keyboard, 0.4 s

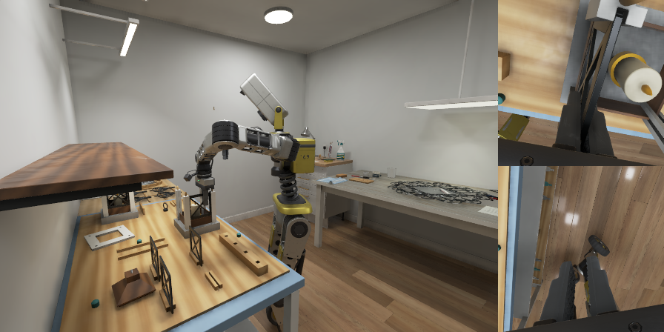R -158 195 1481, 0 100 0, 51 0 86, 14. L -205 338 996, 0 100 0, -55 0 83, 4. Base. Camera 486, 0 17 99, 100 1 0

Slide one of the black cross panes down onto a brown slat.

L> z16
